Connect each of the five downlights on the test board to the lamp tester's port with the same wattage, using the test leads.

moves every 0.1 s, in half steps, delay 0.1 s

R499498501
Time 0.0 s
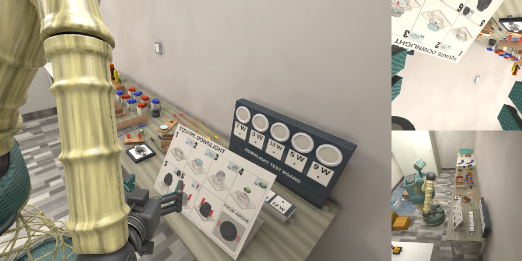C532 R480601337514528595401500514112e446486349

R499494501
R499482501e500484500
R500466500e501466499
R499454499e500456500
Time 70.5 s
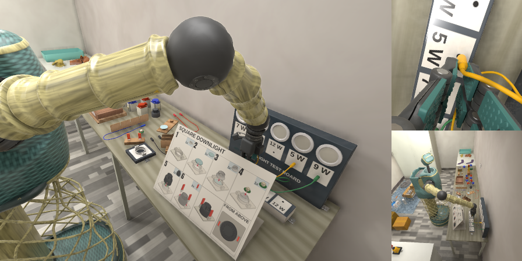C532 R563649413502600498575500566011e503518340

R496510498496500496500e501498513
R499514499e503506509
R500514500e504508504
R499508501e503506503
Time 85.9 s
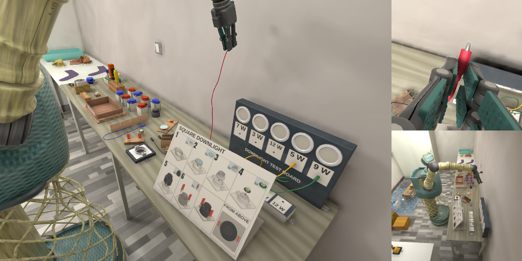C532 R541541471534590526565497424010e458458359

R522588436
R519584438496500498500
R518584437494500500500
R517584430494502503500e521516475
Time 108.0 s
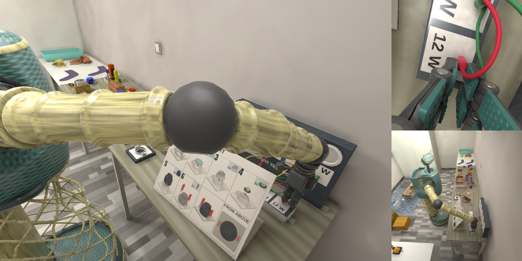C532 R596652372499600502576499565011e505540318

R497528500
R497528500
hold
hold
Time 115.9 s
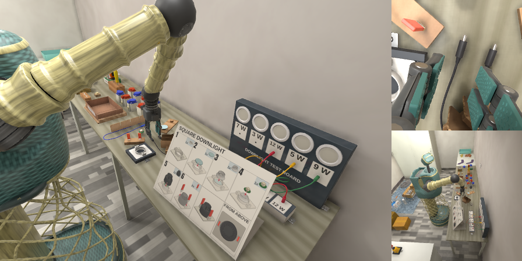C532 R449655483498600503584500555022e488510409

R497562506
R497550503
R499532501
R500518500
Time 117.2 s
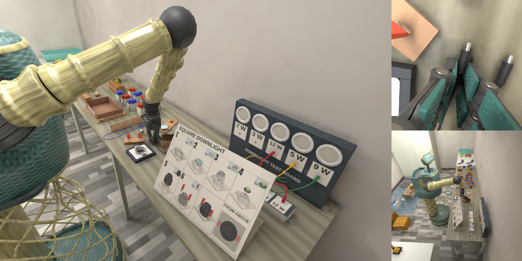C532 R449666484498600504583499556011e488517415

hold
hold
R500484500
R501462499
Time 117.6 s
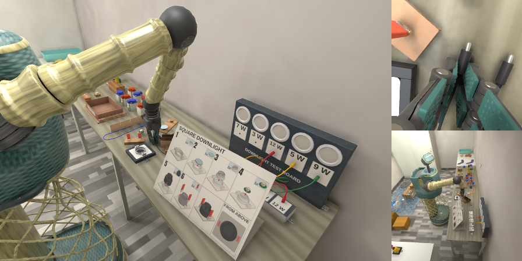C532 R449665484498600504583500556010e488516415

R506434497503506497500
R511410495506514495500e486428453
R523388492512524492500e480410434
R530378488516532488500e469396425
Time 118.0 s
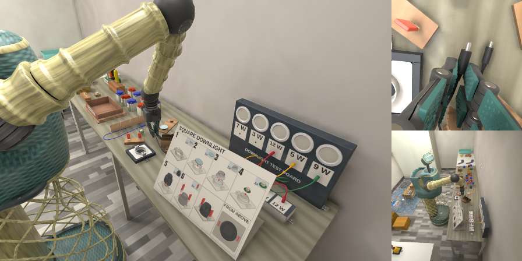C532 R452646483503600509588493547010e485501404

R533370488519536488500e460394419
R531370493519536491500e459402415
R527368499519534494500e459416415
R520370509517534495500e460430422
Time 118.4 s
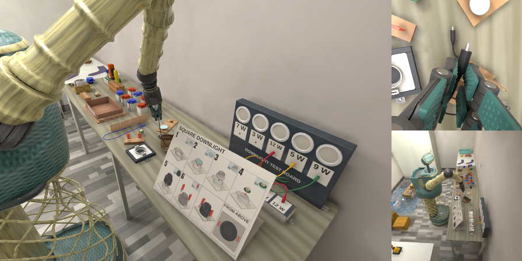C532 R458617481514597522596482520010e476479386

R512368519516532499500e463442431
R505368526513530502500e465450439
R500368533511528506500e468460448
R497370535510526507500e470468457
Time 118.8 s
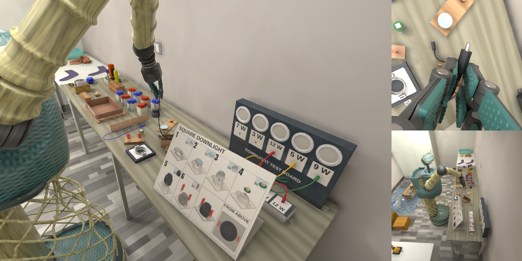C532 R460588486518594528598483495010e468468372

R496372534510526507500e473472462
R497370532510526507500e473472468
R499372531510524507500e473474474
R503370533510524507500e474478478
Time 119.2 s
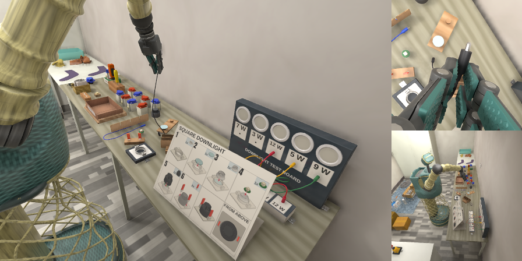C532 R460559493518593532596490475010e462462364

R516370537508524509500e478484488
R530368543507522507500e482486501
R542370548507522507500e484490515
R551376551507524507500e485492528
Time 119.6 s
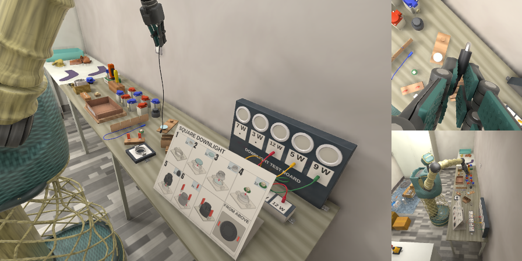C532 R466530501518593533591498458010e458459364

R555404553507526504500e486494538
R558436550508528503500
R559472546508528503500
R562492540508526503500
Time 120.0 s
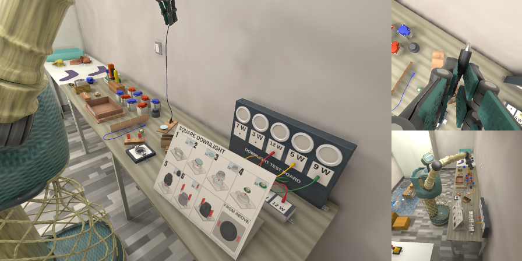C532 R478515511520592534580504440010e455458373

R564508536510526502500
R565518532510526502500e507512531
R561548525507520502500e517518527
R559582513504514499500e525522521
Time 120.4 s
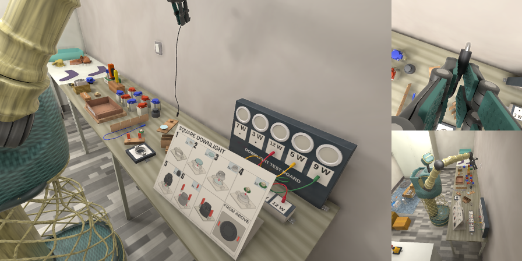C532 R492519518524590535568510428010e457461380

R554604502503508497500e529524511
R547612489e531526504
R536606477e528522495
R528600466499500499500e524518488
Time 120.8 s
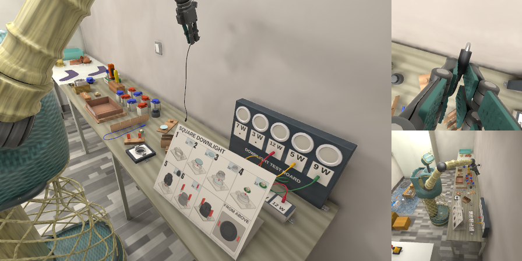C532 R502543517526590536566510425010e464466382

R524590453497502497500e519512479
R520586443e516508474
R518582434496500498500e517506468
R517580424493500501500e517508465
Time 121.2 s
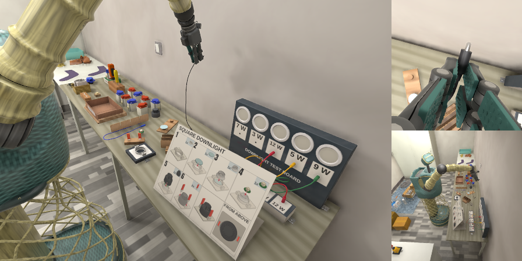C532 R507562505528590534565508425010e468468376

R520580419491502503500e520510462
R524578417491502503500e524514461
R533576415490500504500e528520460
R540576414489500505500e533528459
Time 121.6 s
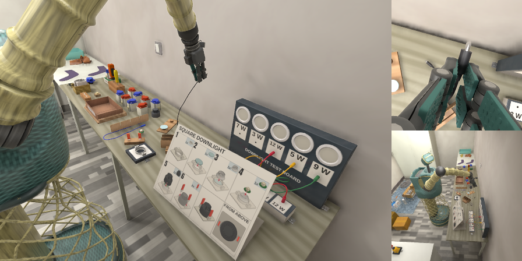C532 R512580487526592528565505424010e473471367

R547576415490502507500e535532462
R552576415490502504500e535534462
R554576417490500504500e535538462
R552574418490500504500e534538466
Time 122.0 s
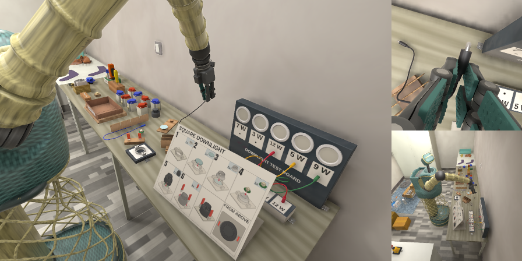C532 R523597468523595521564502423010e481479358

R555574418490500504500e534540466
R554574423490502504500e532542470
R549574432490502507500
R549572446491500505500
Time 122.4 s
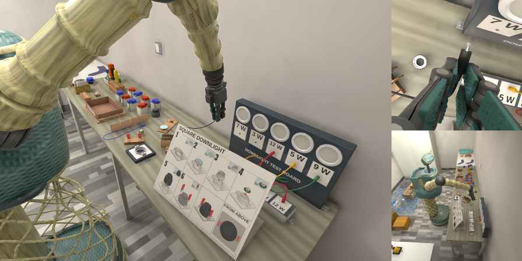C532 R535614451519597514564499423010e488489352

R546572465493500507500
R542572480493500510500e539560507
R540568496495500510500e539562515
R537560504497500508500e532556519
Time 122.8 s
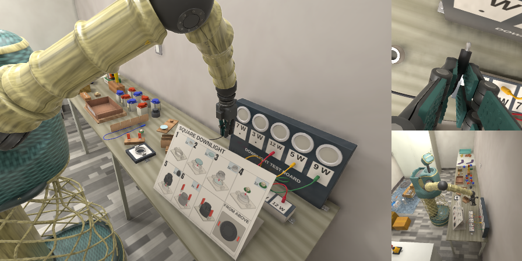C532 R545629446512599509564499423010e497501353

R531536512e522542521
R524512516499500501500
R511500512
hold
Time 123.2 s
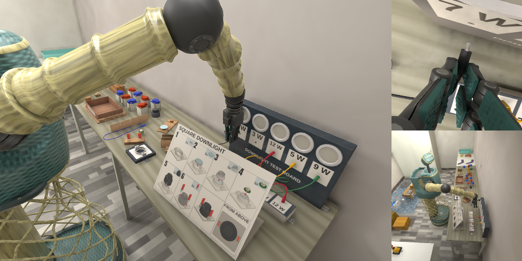C532 R550635448509599508564500423010e500508357

hold
R500498500
hold
hold
R499498501
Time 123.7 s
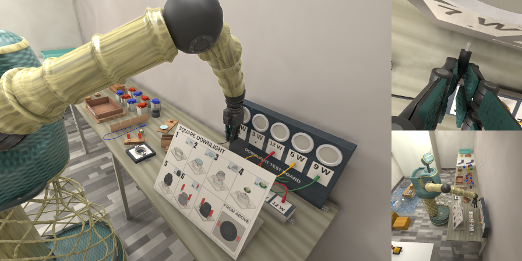C532 R550634448510599508564500423010e500508357

hold
R499498501
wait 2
R503500506
R505502511
R508502514
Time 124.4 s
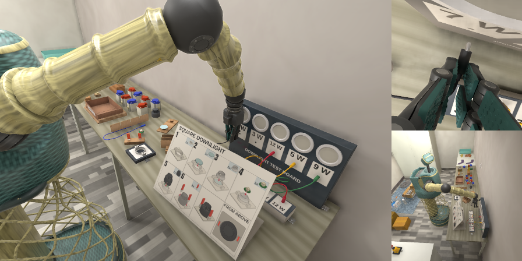C532 R551635450510599508564500423010e500508358

R508500514
R507500510
R507498507
R510498507
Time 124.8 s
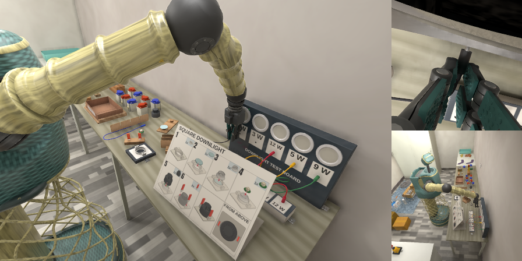C532 R553635452509599508564500423010e501509361

R510496507503498497500
R507496507506498492500
R504496504509500489500
R501492501510500488500
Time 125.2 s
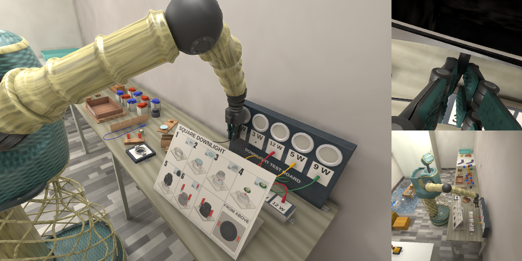C532 R554635452513599511564500423010e500508360

R501490501512500486500e492482483
R500488503
R501486504
hold
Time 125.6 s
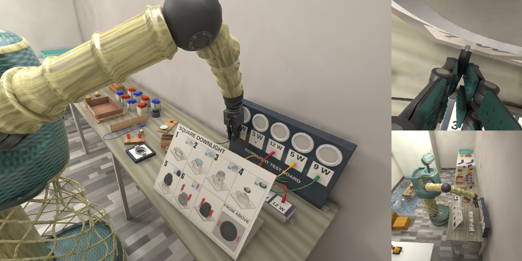C532 R554635452517597514564500423011e499507359

hold
R504490507
R507490507
R511490512
R514490515
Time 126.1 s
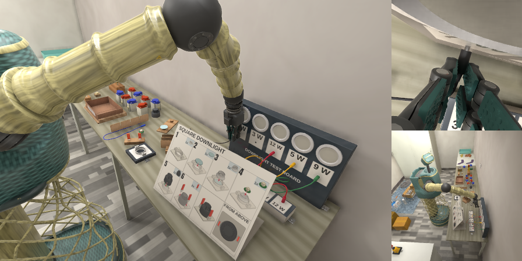C532 R554635452517598514564500423010e500507359

R515490516
R519492518
hold
hold
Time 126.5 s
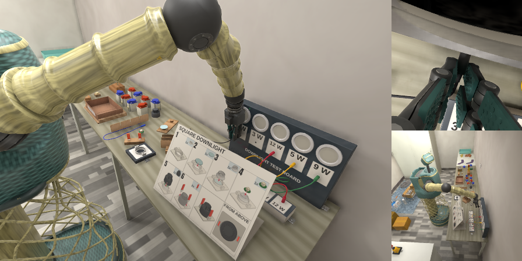C532 R555635453517598514564500423011e500508360

hold
R515494513
hold
hold
R505496506
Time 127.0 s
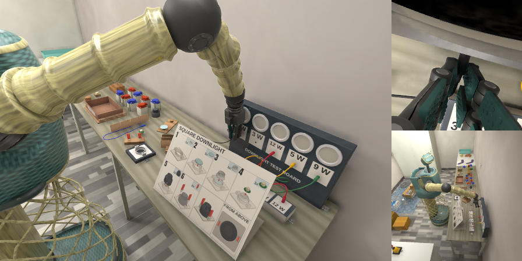C532 R555634453517598514564500423011e500508360

R497496500
R496496498
hold
R496494501
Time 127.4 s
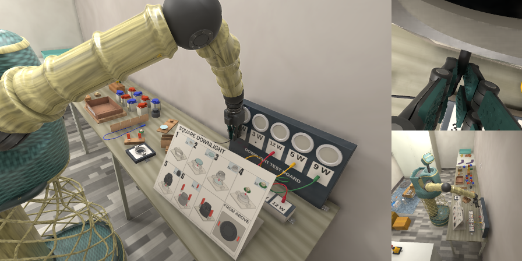C532 R555635453518597515564500423011e499506359

hold
R497498500500500500500
hold
hold
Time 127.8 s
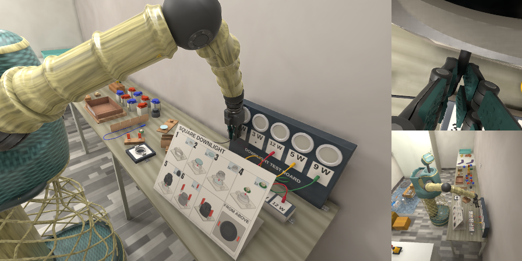C532 R555635453518597515564500423011e499506359

R499498499
R499498501
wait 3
R499498499500500500515
hold
hold
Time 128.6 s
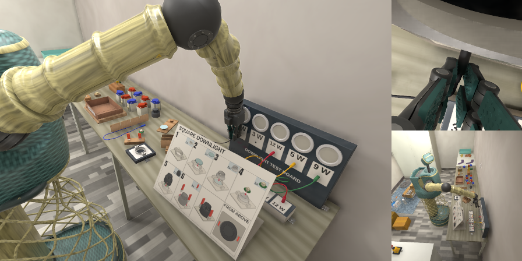C532 R555635453518597515564500423020e499506359

R499500501
hold
hold
hold
R494482497501500499500
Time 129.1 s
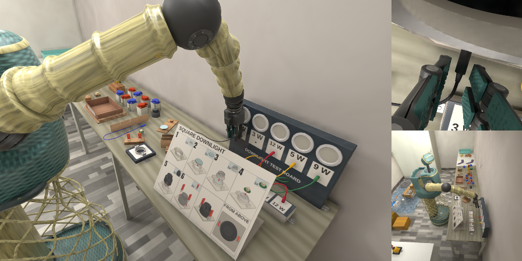C532 R554635453518597515564500423026e499506359

R486464491501500499503
R467448482503504500500
R445446480504512504510e473454462
R426456500508534512500e472454479
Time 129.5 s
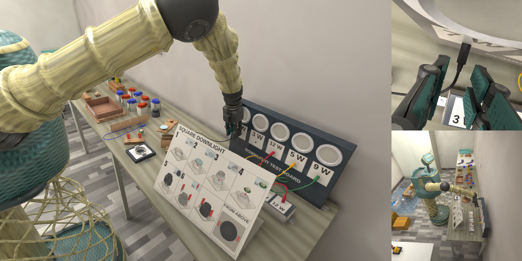C532 R550627450519597517562501422032e495498353

R416472527515554519504
R418486552518566525500
R424496571517570527500
R435506583516570529500e489488568
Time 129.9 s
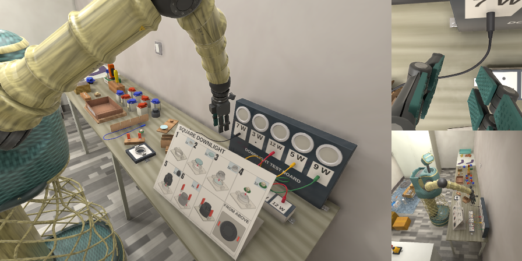C532 R532621458512597522525518405042e489489361

R443512589516570529503e493500572
R446516594516570532500e493504578
R449516597513570532500e493508580
R449516600512570533500
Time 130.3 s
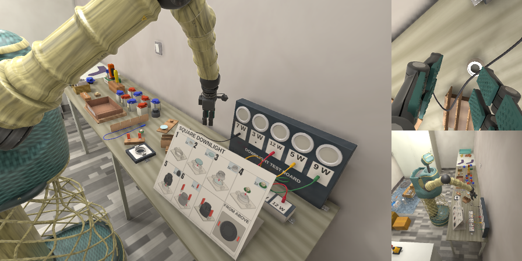C532 R520624477504596529469528409045e487490377

R451520600510570534500
R453522602510568537500
R451526600509566536500e495532576
R454538595507562534500e496538575
